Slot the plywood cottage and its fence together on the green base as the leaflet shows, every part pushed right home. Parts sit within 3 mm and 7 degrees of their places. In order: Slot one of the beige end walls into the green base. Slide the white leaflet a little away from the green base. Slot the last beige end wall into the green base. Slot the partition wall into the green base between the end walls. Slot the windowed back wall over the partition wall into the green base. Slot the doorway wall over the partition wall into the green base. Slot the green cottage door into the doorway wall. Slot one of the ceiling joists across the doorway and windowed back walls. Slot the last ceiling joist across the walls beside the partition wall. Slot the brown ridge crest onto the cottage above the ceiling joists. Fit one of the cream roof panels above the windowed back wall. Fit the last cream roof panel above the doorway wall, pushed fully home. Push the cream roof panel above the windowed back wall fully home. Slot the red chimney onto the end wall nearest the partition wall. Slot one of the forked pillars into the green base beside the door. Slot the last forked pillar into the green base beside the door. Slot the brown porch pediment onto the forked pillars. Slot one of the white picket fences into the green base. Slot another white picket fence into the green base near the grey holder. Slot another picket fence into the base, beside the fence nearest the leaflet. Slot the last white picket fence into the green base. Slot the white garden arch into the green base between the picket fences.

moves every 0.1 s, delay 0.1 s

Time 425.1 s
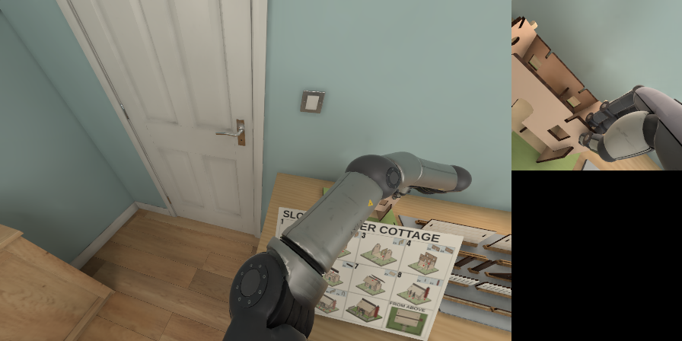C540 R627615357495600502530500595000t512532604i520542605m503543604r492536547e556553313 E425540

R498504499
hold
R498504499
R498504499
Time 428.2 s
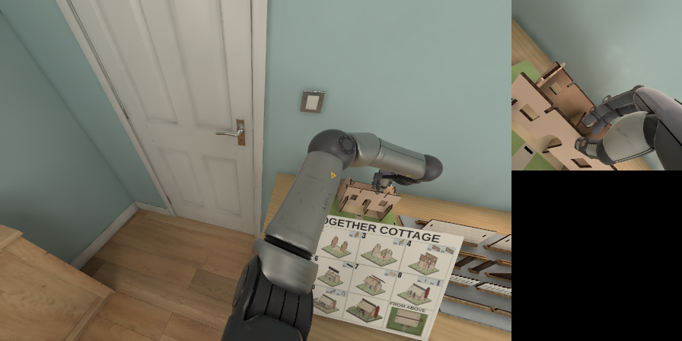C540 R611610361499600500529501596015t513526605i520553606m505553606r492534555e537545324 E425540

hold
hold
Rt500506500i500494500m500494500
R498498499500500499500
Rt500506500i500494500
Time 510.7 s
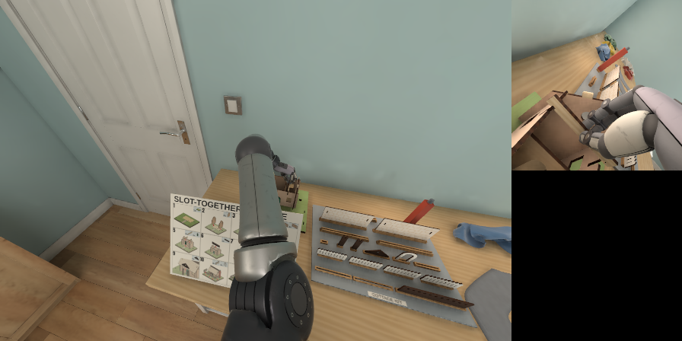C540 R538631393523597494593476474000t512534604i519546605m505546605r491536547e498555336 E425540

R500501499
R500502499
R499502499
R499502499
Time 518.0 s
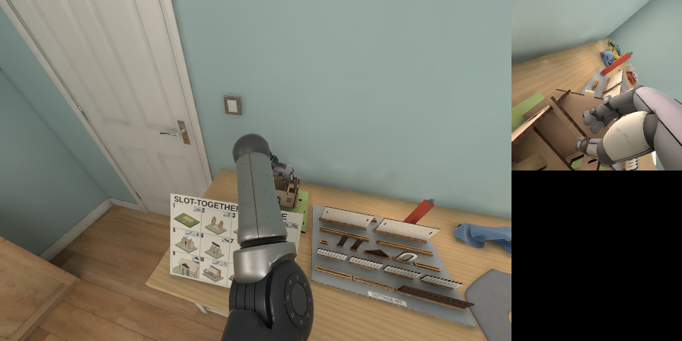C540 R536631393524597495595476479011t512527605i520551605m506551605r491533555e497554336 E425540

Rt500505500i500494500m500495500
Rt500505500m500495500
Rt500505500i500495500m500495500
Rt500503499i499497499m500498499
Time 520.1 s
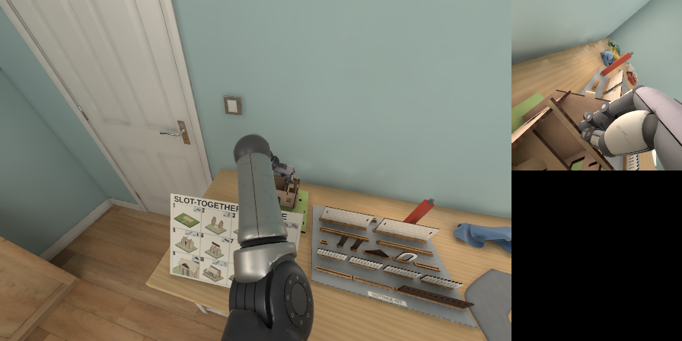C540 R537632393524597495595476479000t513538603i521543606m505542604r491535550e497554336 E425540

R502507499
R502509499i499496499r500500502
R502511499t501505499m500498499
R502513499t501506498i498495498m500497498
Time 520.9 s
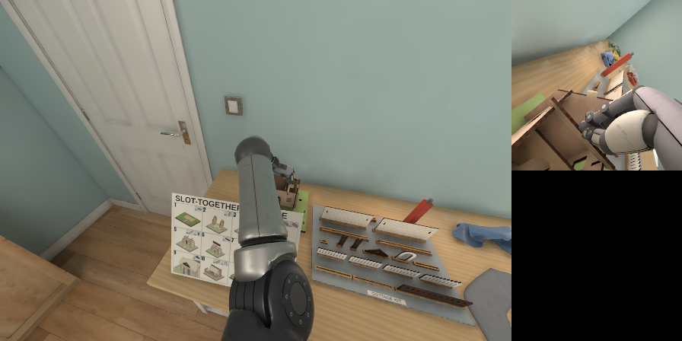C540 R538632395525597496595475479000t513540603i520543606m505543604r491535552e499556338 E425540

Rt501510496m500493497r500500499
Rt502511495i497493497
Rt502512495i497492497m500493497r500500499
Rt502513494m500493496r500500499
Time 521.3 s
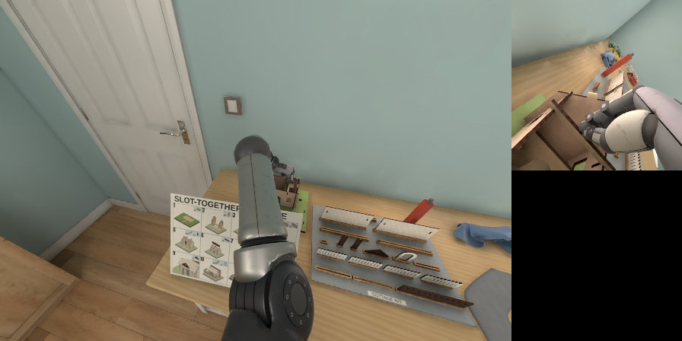C540 R537632394525597496595475479000t513541603i520543606m505542605r491535551e498555337 E425540

R500501499t502514494i497490496m499492496
R500499499t502515492m499492495r500500499
R501498499i497489495m499491495
R501496498t503516492r500501499
R501494497500500501500t502517491i497488495m498491495
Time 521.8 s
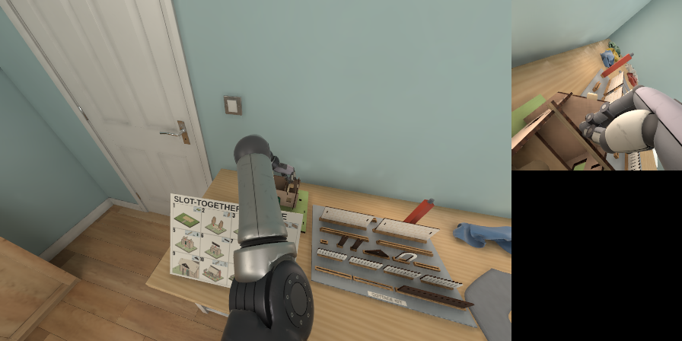C540 R538632394524597496595475479000t514541603i520543606m507541604r491535550e497555336 E425540

R501493497t502519490i497487494m497490494r500501499
R501493497t502520489r500500499
R501493498499501500500t504521489i499485493m499490494
R501494498t504522488r500500499
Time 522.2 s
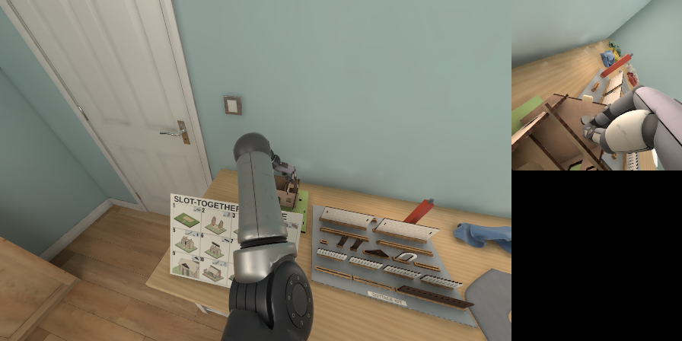C540 R538630393523597496595476479000t512540603i514545606m505540604r491536548e497553335 E425540

R501497498t504523487i500482492m499489493
R501500498
R500502498i496485493r500501499
R500502499t502513493i498492497m499493496r500501498
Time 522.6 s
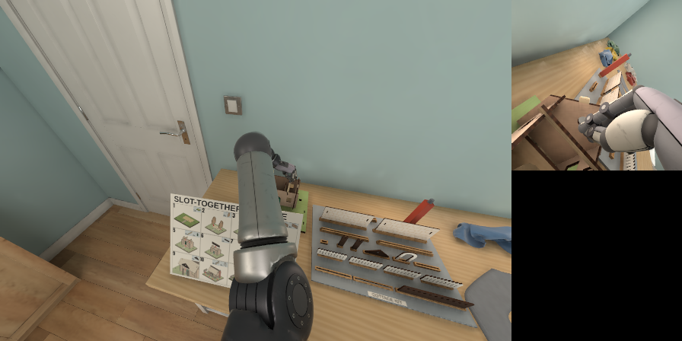C540 R538629393524597494595476478000t513543602i520540605m504540604r491536548e498552335 E425540

R500503499t500504497i499498499m500497499
R499503500t499495501i500501501m501503502r500501498
R499503499r500499501
R498503499r500499503
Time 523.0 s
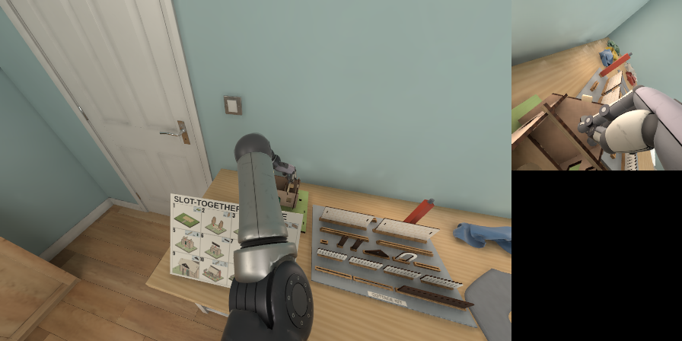C540 R538630393524597494595476478000t513544601i521540605m504536602r491537546e498553336 E425540

R499504499t498495501m501504502r500498504
R499505499t497495501
R500506500i501500500r500499502
R500506499m500504503
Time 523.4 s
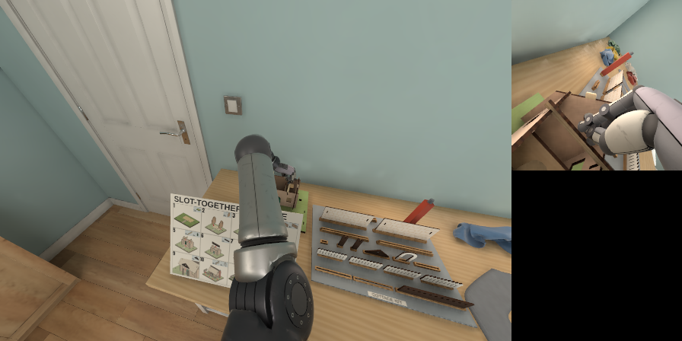C540 R538632393524597494595476478000t514543600i521541605m504536602r491535549e498554336 E425540

R500507499t496495501i501501500m500505503r500500501
R500509500
R500511500500500501500
R499512500t496496501
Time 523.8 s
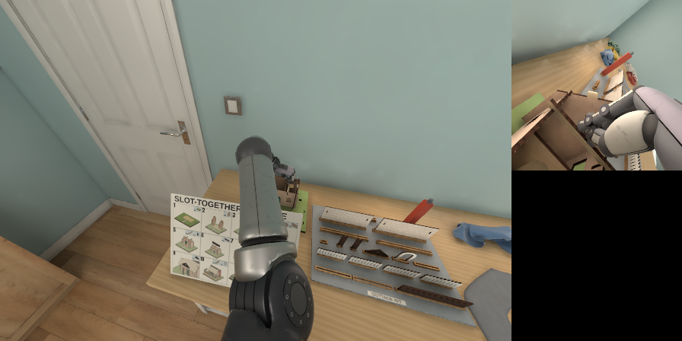C540 R538633394524597495594475478000t513542600i522541605m504534600r491535550e498556337 E425540

R499514500
R499515500t498502499i500498500m500505505
R499515501t498503499i499497499
R499517501t499504499i498496498m500504504
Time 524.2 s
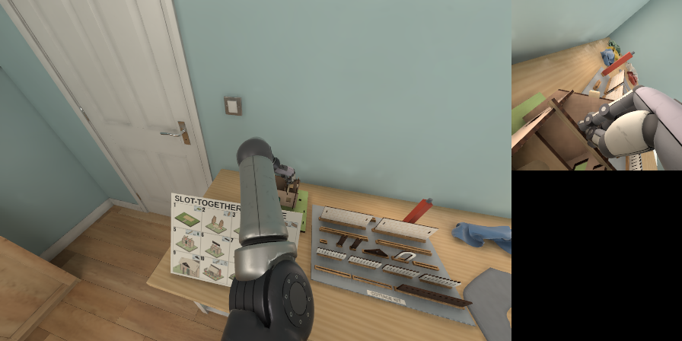C540 R538634395524597495595475479000t513543600i523541605m504533598r491535550e499557339 E425540

R499502502500500500500t499505499i497496498
Rt500506499i497495498m500504505
R498501502500500500500t500506498i496494498m500503504
Rt500507497m500502503
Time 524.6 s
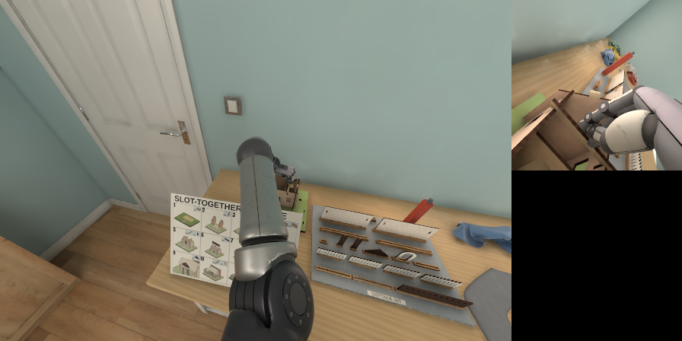C540 R539633394524597494594475479000t513545600i523542605m504533599r491535550e499557337 E425540

Rt501508497i496492497m500501502r500500499
Rt501509496i496491496m500500501
R499502499t501505498i497493497m500502502r500501498
R498500499t500497501i498497499m500506504r500501498
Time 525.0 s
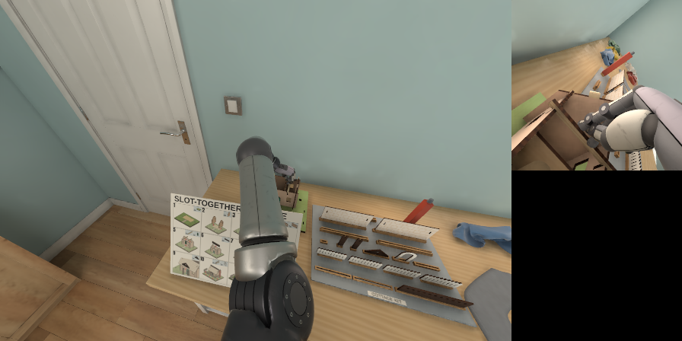C540 R538633394524597495594475478000t513546601i522541605m504533599r491535550e499557337 E425540

R498498498500500501500t499494502i498498499m500507505
R498496498i498498499r500499500
R499494497i498497499r500499501
Rr500499502
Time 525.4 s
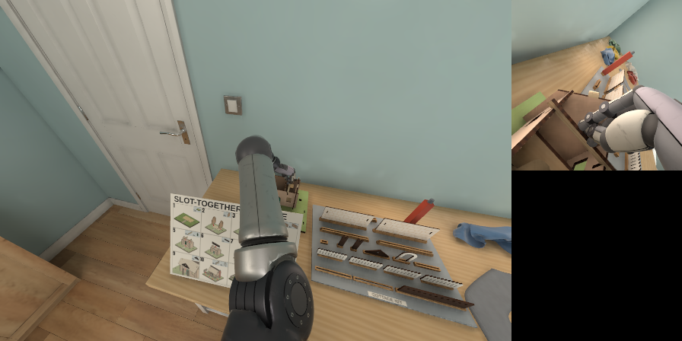C540 R538633393523597494595476478000t513544601i522542605m504535601r491535548e498555336 E425540

R499497498501499500500i499498500
R500500498
R500502499r500500501
R500503499500500500500t498496501i500499500m500506504
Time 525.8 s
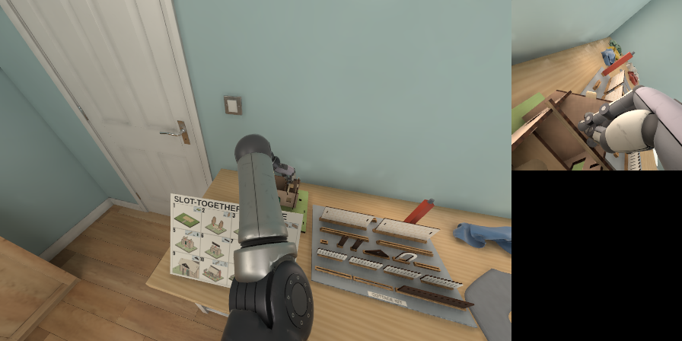C540 R538632393523597495595476479000t513544601i521542606m504535601r491535550e498554336 E425540

R500503499
R500503499t498496500
R499503499
R499505499
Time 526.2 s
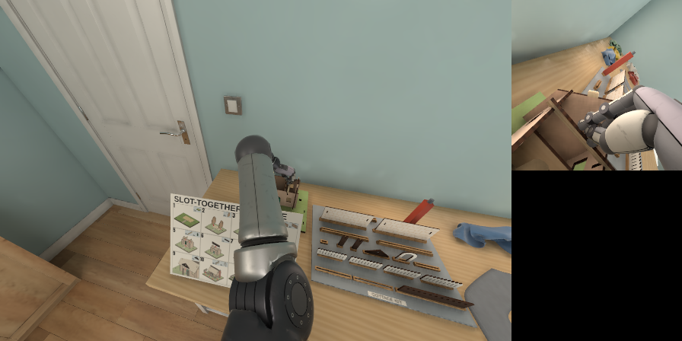C540 R538633393523597495595476479000t513543601i522543606m504534601r491535551e498555336 E425540

R500508499t497496501i500499500
R500509500
R500511500t498501500i499496499m500505504
R500514500t499506498i497493498m500503503
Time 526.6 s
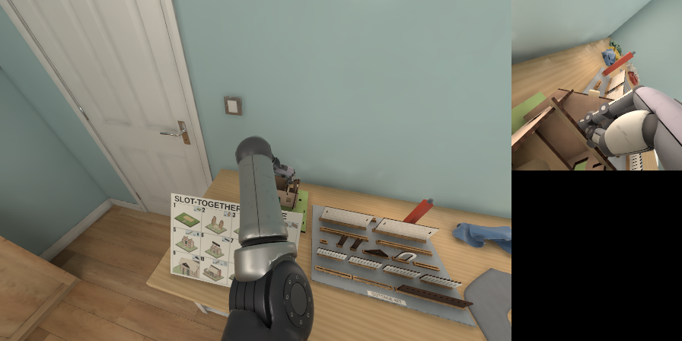C540 R538633394524597495595476479000t513543600i523543606m504533600r491535551e499556337 E425540

R500516500t500507498m500503503
R499516501t500507497i496492497m500503503
R499517501t501508497r500500499
R499517501t501509496i496492497m500504505
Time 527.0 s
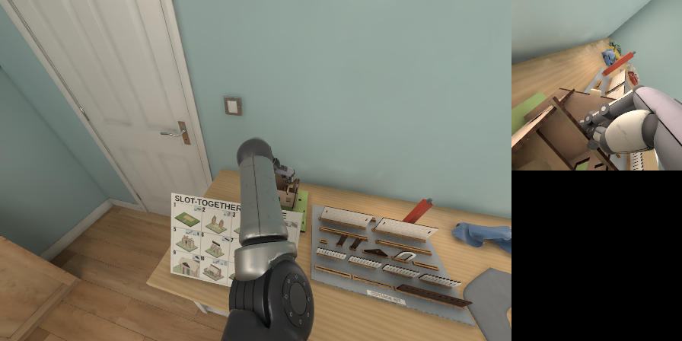C540 R538634395524597495595476479000t513544600i523542605m504530596r491535551e499558339 E425540

R499517501t501510495i495491496
R498517501t502511495i494490495m500505505
R498518501t502511495i494489495r500501499
R499502502t502511495m500505506
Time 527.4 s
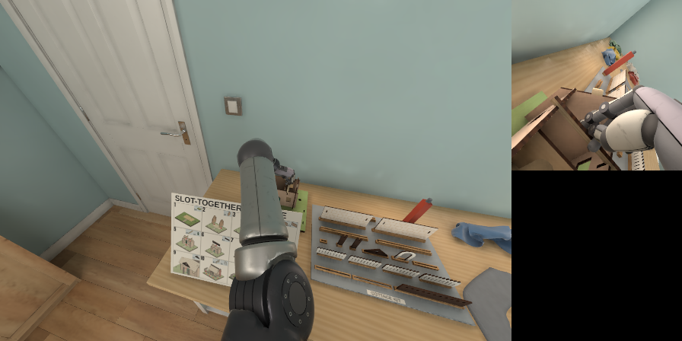C540 R538635395524597496595476479000t513547600i521544606m504528594r491535550e499559339 E425540

Rt502511494i496486494
Rt503512493i496485493m500504505r500500499
Rt503512493i495484493r500500499
Rt503513492m500503503
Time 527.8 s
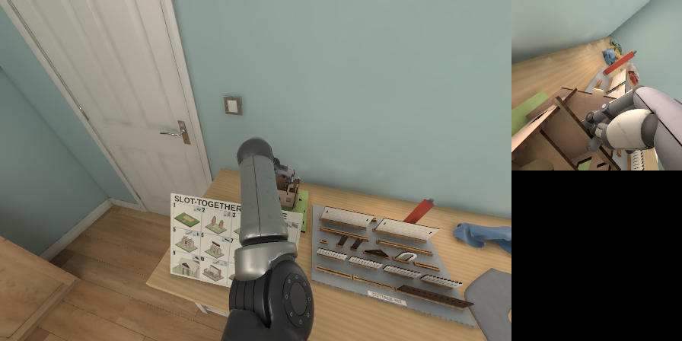C540 R538635394523597495595476479000t512549600i520544606m504528596r491536549e499557337 E425540

Rt503514491i496483492
Rt501507496i495488495m500506505r500501498
Rt500497501i497493497m500510507
Rt499489505i499497498m500513508
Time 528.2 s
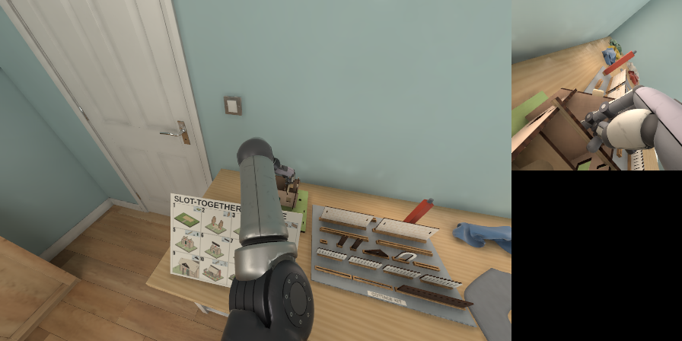C540 R538635394523597495595476479000t513552598i521543606m504527595r491536547e499557337 E425540

Rt499489505m500513508
Ri498496498m500513508r500499502
R499502499r500499503
R500499499r500499503
R500497499t499491504m499513507r500499503
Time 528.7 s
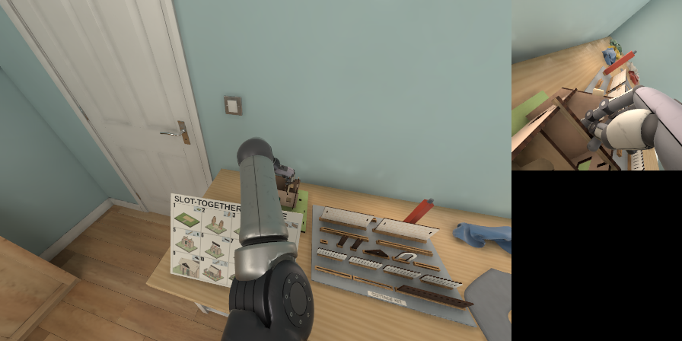C540 R538635394523597495595476479000t513548600i522545606m504529596r491536548e499557337 E425540

R500494499
R500492498i499496499
R500490498t500494503i498495499m499509506
R501489498t501505498i496490497m499505504
